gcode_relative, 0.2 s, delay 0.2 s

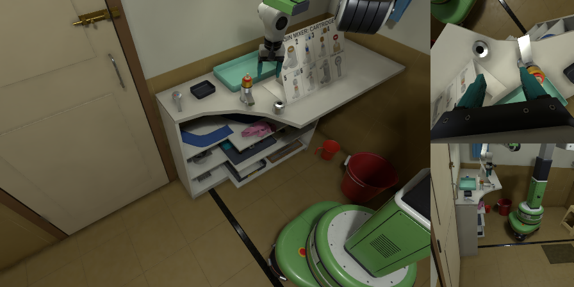R 612 -3 976, 0 0 -100, 59 81 0, 66. Base. Camera 6 673 1587, 54 -35 -77, -58 -81 -4

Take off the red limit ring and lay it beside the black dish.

G91 G1 X31.2 Y13.1 Z-7.7 A0.5 B-0.2 C2.6 S66.2
